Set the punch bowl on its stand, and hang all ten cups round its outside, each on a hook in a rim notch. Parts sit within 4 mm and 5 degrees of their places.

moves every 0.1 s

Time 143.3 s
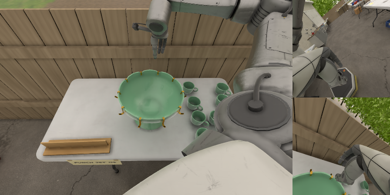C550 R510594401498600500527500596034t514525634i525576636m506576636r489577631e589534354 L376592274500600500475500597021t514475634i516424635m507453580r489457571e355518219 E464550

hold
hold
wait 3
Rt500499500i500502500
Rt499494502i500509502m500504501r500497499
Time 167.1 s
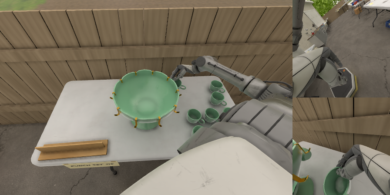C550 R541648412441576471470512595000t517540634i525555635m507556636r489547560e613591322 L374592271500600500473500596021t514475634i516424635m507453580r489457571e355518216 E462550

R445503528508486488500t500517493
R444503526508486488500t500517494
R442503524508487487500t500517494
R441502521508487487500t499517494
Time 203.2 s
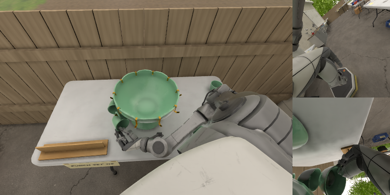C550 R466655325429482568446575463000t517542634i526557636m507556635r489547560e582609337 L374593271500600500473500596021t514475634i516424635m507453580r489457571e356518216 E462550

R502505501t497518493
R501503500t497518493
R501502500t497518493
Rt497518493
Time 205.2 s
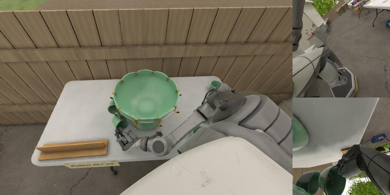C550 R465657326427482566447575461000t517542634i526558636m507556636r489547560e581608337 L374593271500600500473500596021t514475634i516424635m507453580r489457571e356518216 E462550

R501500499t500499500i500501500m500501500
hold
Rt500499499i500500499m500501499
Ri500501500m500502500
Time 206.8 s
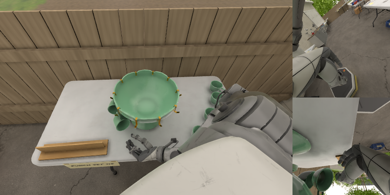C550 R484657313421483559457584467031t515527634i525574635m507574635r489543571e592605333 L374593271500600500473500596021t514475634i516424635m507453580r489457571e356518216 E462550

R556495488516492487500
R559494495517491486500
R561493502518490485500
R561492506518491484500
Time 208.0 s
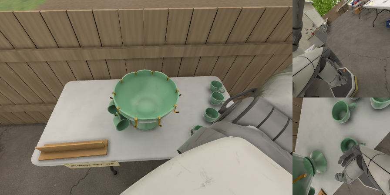C550 R560649320405525518529589534031t515527634i525574635m507574635r489543571e619541329 L374593271500600500473500596021t514475634i516424635m507453580r489457571e355518217 E462550

R556494514514491482500
R556495514514491481500
R556497514513490480500
R555498515512490480500
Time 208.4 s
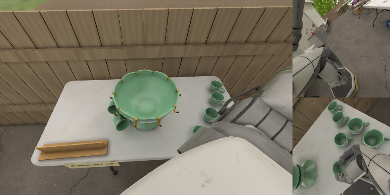C550 R585648326413549511546569555031t515527634i525574635m507574635r489543571e619528325 L374593271500600500473500596021t514475634i516424635m507453580r489457571e355518217 E462550

R554501515512490481500
R554503515512489481500
R554506514511489480500
R553510513511490480500
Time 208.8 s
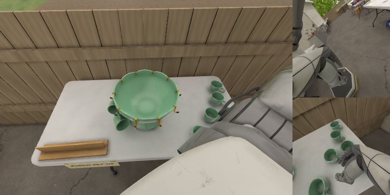C550 R610651332429570507551544574031t515527634i525574635m507574635r489543571e619525324 L374593271500600500473500596021t514475634i516424635m507453580r489457571e355518217 E462550

R549513511510491481500
R544514509509492483500
R533513507507493487500
R522509504505496491500
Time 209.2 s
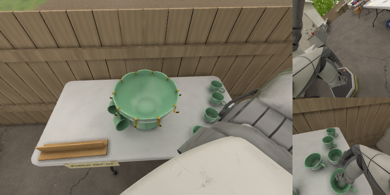C550 R628657336445583508549524584031t515527634i525574635m507574635r489543571e620532324 L374592271500600500473500596021t514475634i516424635m507453580r489457571e355518216 E462550

R511505502503498494500
R504502499
hold
hold
hold
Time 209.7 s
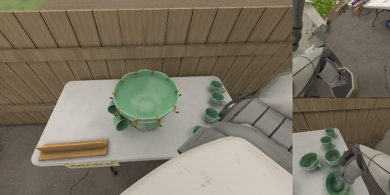C550 R630658337448585509549521585031t515527634i525574635m507574635r489543571e621534325 L374593271500600500473500596021t514475634i516424635m507453580r489457571e355518216 E462550

hold
hold
R499499499
hold
R499499499
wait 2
R500502498t500502500i500499500m500498500
R500505498t501505500i500495500m500495500
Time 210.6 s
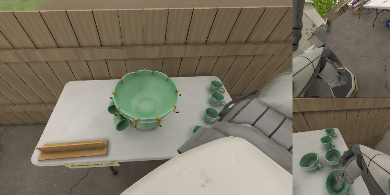C550 R630659337448585509549521585030t515527634i525574635m507574635r489543571e621534325 L374593271500600500473500596021t514475634i516424635m507453580r489457571e355518217 E462550

R501509498m500495500
R501512499t501504500i500495500m500495500e499515505
R501513499500501501500t501504500i500495500m500495500e499517505
R499513500i500495500m500495500e501513501
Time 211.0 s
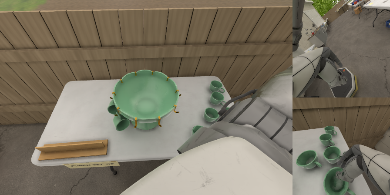C550 R630664337447585509549521584018t516533634i525568635m507567635r489543571e621540326 L374593271500600500473500596021t514475634i516424635m507453580r489457571e355518217 E462550

R500510498500500500500t501503500i500495500m500495500e501509500
R500505498t501504500i500495500m500495500
R500502499i500495500m500495500
Rt501504500i500495500m500494500
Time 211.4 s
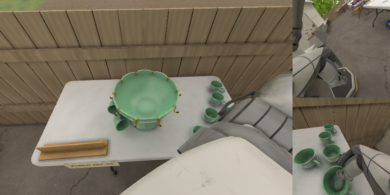C550 R630667337447584509549521584008t516537634i526562636m507561636r489543571e621543326 L374593271500600500473500596021t514475634i516424635m507453580r489457571e355518216 E462550

Rt501504501i500495500m500494500
Ri500494500
Ri500496500m500499499
Rt501507497i499497498m499496497r500500499
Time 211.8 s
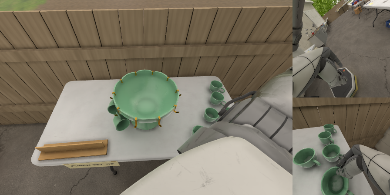C550 R630667337447585509549521584001t517539635i526556636m507557636r489543571e621543326 L374593271500600500473500596021t514475634i516424635m507453580r489457571e355518216 E462550

Rt501514494i498496497m499493496r500500497
Rt501514494m499494497
Rt501513496i499495498m500494498r500500497
Rt501512496r500500497
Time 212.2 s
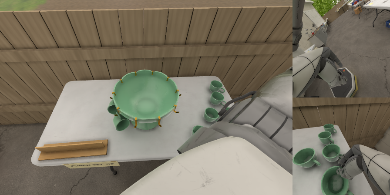C550 R630667337447585509549521584000t517541634i525556635m506556635r489543569e621543326 L374593271500600500473500596021t514475634i516424635m507453580r489457571e355518216 E462550

R499498499t501512496r500500497
R499494499t500512496r500500497
R500489499t500512496m499493497r500501497
R500480499t500512496r500501497
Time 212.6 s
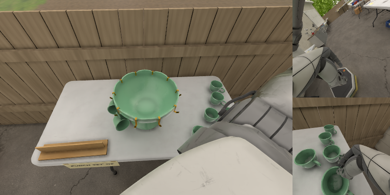C550 R630666337448585509549521584000t517541634i525555635m507556636r489544565e621541326 L374593271500600500473500596021t514475634i516424635m507453580r489457571e355518216 E462550

R500471498t500512496r500501497
R498465498t501513495m499493496
R496464497499501502500t501515494m499492496r500501498
R488468495497504505500t501517494i498494498
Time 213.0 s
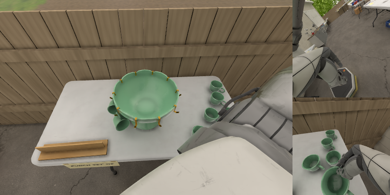C550 R629652336447584509550522584000t517541634i525555635m507556635r489545561e620528324 L374593271500600500473500596021t514475634i516424635m507453580r489457571e355518216 E462550

R479476492495508509500t501518493m499491495r499502499
R468486488492512513500t501518493
R460494485490514516500t501517493
R455499484489515517500t501517493
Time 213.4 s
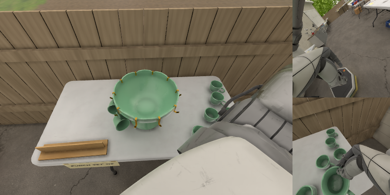C550 R616645332435575511558539572000t517541634i525555635m507556635r488547560e618519322 L374593271500600500473500596021t514475634i516424635m507453580r489457571e355518217 E462550

R454503483489516518500t500517493
R453505483488516518500t500517493
R453507483487516518500t500517493
R453507483486516517500t500517494
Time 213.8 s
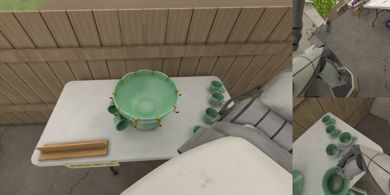C550 R597646327422561516559562551000t517541634i525555635m507556635r488547560e618521323 L374593271500600500473500596021t514475634i516424635m507453580r489457571e355518217 E462550

R453507483486515516500t500517494
R452507484485514516500t500517494
R453508484485514516500t500517493
R453508484484514516500t500517493
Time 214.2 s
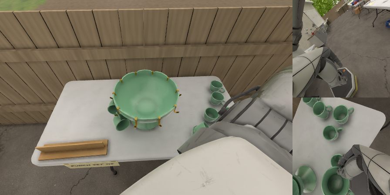C550 R574650320413543525548586519000t517541634i525555635m507556635r488547560e619529325 L374593271500600500473500596021t514475634i516424635m507453580r489457571e355518217 E462550

R453508484483513515500t500517493
R453508484482513514500t500517494
R454508484481512514500t500517494e496529511
R454507483481511514500t499517494
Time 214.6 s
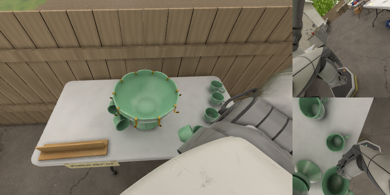C550 R553653314411531533528595486000t517542634i525555635m507556635r488547560e619541329 L374592271500600500473500596021t514475634i516424635m507453580r489457571e355518217 E462550

R454507482480511513500t499517493
R454506480479511512500t499517493
R455505479479510511500t499517493
R455503478478509510500t499517493
